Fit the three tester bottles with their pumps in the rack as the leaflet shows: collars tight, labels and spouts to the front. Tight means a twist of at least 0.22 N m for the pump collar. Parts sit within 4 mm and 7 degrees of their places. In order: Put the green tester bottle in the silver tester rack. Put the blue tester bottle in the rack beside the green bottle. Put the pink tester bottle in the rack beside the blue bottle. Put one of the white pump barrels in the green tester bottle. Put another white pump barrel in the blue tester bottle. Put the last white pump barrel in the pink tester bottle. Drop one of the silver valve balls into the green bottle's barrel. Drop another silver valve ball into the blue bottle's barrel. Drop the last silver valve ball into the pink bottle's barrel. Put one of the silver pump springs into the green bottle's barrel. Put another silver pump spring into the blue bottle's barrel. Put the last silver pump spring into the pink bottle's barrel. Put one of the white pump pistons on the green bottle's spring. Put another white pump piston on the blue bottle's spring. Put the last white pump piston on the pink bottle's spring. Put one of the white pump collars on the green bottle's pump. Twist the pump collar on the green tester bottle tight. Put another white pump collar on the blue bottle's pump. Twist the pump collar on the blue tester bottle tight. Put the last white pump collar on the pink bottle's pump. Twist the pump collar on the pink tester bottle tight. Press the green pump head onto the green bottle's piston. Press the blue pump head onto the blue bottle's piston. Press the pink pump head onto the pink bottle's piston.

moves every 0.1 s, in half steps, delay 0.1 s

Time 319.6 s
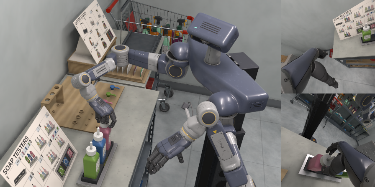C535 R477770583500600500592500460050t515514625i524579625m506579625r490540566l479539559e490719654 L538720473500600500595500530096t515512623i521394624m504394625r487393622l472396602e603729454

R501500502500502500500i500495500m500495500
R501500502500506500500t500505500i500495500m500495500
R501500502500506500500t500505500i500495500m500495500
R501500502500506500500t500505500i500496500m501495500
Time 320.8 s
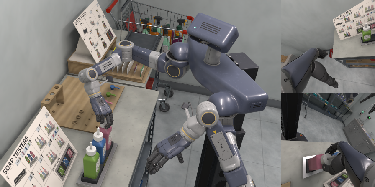C535 R476770583500600501556501417035t515522624i524572625m506572625r490540562l479539556e497719668 L538720473500600500595500530096t515512623i521394624m504394625r487393622l472396602e603730454

R502498501498592501500r500500497l500500498e542458550
R502498499498582501500e529426529
R500500500498576501500r500501497l500501498
R502500501500570500500e510434499
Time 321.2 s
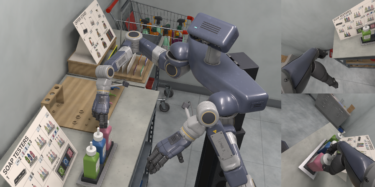C535 R476770583500600501488501401035t515521624i524571625m506572625r491540559l479540553e507708679 L538720473500600500595500530096t515512623i521394624m504394625r487393622l472396602e603730454

R504500501500564500500e501478496
R502500501498564501500t503518496r499501499l500501499e495522497
R501500502498570501500e485538490
R501500502500576500500
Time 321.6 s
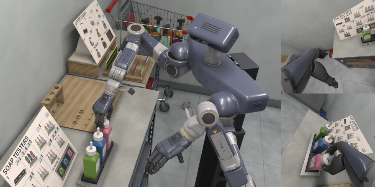C535 R477770583500600500441500419035t515521624i524571625m506572625r490541557l479541552e508702680 L538720473500600500595500530096t515512623i521394624m504394625r487393622l472396602e603730454

R500498500500578500500r500502499
R500498500501578502500
R500498500501576502500
R501500502500566500500
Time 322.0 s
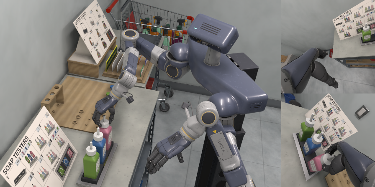C535 R476770583500600500407500464035t515521624i524571625m506572625r490543556l478542551e500707671 L538720473500600500595500530096t515512623i521394624m504394625r487393622l472396602e603729454

R501500502502554499500e464504442
R501498504502544499500
R501500504502532499500
hold
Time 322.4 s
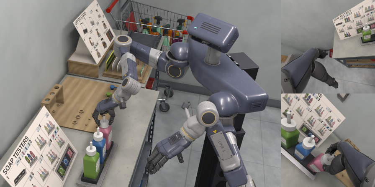C535 R476770583500600499400500506035t513522624i524571625m507572625r490543556l478542551e492709659 L538720473500600500595500530096t515512623i521394624m504394625r487393622l472396602e603729454

Rt507518496i499493499
hold
hold
R502498501500492500500t505511498i499496499m499494498
R502498501500484500500t501502500i500499500m500499500
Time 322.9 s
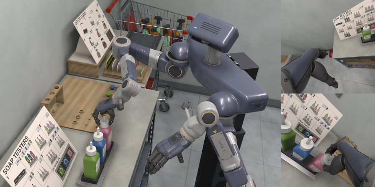C535 R476770583500600500401500512035t512522624i525571625m507572625r490543556l478542551e491709657 L538720473500600500595500530096t515512623i521394624m504394625r487393622l472396602e603729454

R501500502500484500500t499499500i500501500m500501500
R501500502500486500500t499498500i500502500m500503500
Rt499497500i500504500m500504500e504492507
R502498501498498501500t500494500i500506500m500506500r500499501l500499501
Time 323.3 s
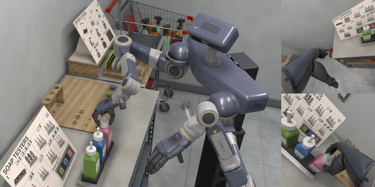C535 R476770583500600500400500500039t512519624i525572625m506574625r490543556l478542551e493709660 L538720473500600500595500530096t515512623i521394624m504394625r487393622l472396602e603729454

R502498501t501493500i499508500m500506500r500499502l500499504
Rt502495500r500498506l500499503
Rr500499504l501499506
Rt502499500r500497504l501499504
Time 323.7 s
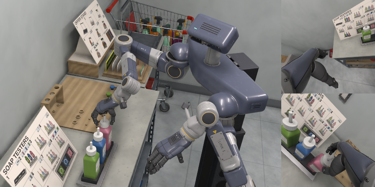C535 R476770583500600500400500499053t513513624i524580625m506581625r490542559l478540554e493708661 L538720473500600500595500530096t515512623i521394624m504394625r487393622l472396602e603729454

Rt501506500i500496500m500495500r500499505l501499504
R502500501500502500500i500495500
R502500501500504500500i500495500m500495500
R501500502500506500500t500504500i500495500m500495500
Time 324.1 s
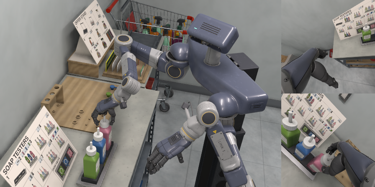C535 R476770583500600500400500500047t515516625i524578625m506577625r490540565l479539559e493708661 L538720473500600500595500530096t515512623i521394624m504394625r487393622l472396602e603730454

R501498502500506500500t500504500i500495500m500495500
R502498501500504500500t500504500i500495500m500495500
R502500501500506500500t500499500i500495500m500499500
R501500502500514500500t500499500i500495500
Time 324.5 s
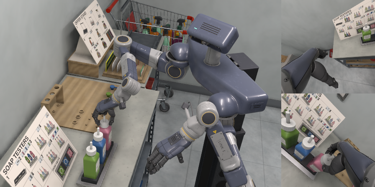C535 R476770583500600500400500504038t515519625i524572625m506573626r490540566l479539559e492708659 L538720473500600500595500530096t515512623i521394624m504394625r487393622l472396602e603730454

R501500502500520500500t501505499i500499500m500497499
R502500501500524500500t501514498i499498499m500494498r500500498l500500499
R503500503500526500500t502516497i499497499m500493498r500500497l500500497
R501498504501524502500i499495499l501500497
